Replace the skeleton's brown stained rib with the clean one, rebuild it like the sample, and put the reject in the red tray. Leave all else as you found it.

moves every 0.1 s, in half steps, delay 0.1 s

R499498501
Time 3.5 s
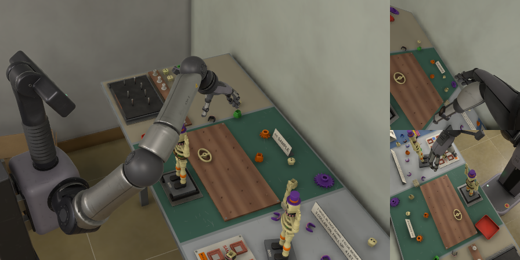C540 R518718543500600500582500557081t513490603i518589604m503590605r489590602e472699464

hold
Ri501500500r500491501
Rm501500500r500464495
R496500502i502500500m502500500r502446473
Rr502456456
Rr502480460
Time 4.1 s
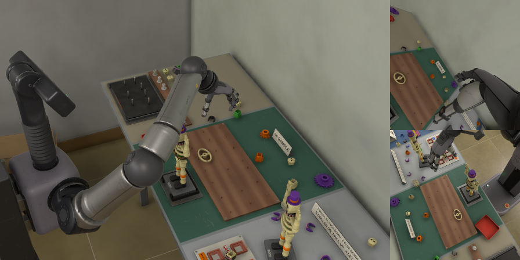C540 R518718543500600500582500557081t513490603i519589604m504590605r489554596e472699464

hold
hold
R499498501r500500498
Rr500500499 B497504500
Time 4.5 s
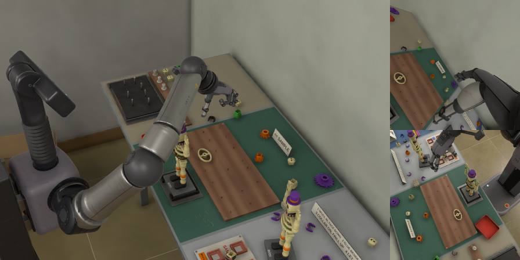C540 R518718543500600500582500557081t513489603i520589604m505590605r491534557e472699464

B490514500
B482526500
B474537500
B470543500
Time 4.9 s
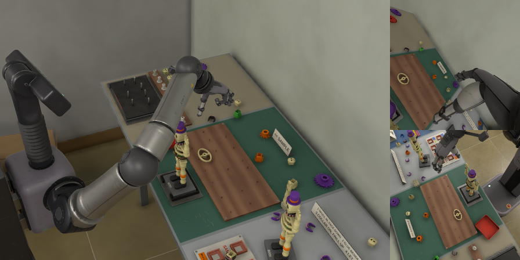C540 R513719545499600500582500557081t513489603i520589604m505590605r491534556e466699466

B469544500
B472540500
B477532500
B485521500
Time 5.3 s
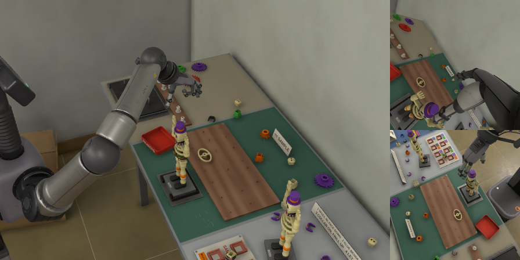C540 R489718554500600500582500557081t513489603i520589604m505590605r491534556e444699474

hold
hold
hold
hold
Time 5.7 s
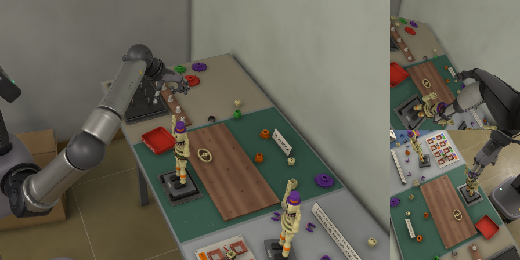C540 R483718556500600500582500557081t513489603i520589604m505590605r491534556e438699476

hold
hold
hold
R500500500t500501500i500499500m500499500
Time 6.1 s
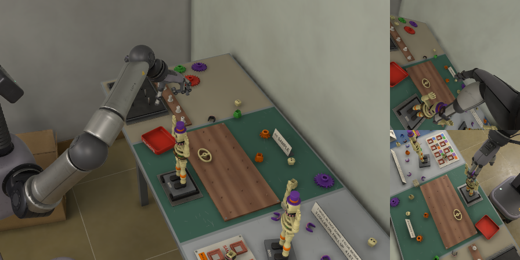C540 R484718556500600500582500557081t513489603i520589604m505590605r491534556e438699476

R505502491501504499500t500509501i500488501m500491500
R513506477503508494500t500511501i500485501m500488500
R526518459507514490500t500515501i500487500m500488500
R531528447508520485500t500513500i500495500m500488500
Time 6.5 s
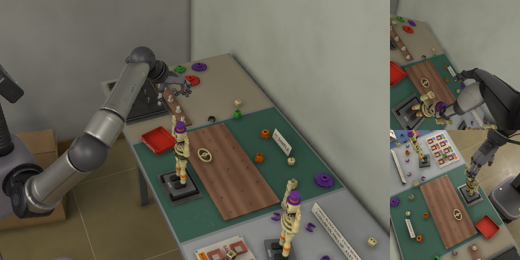C540 R485719554501600501583499555071t513497604i520578605m505582605r491534556e438700475

R529536453509524484500t500505500i500495500m500495500
R518538468508524485500t500505500i500496500m500495500
R508530485505516488500t500505500i500498500m500498500
R501520496t501518498i500493500m500492499r500500498
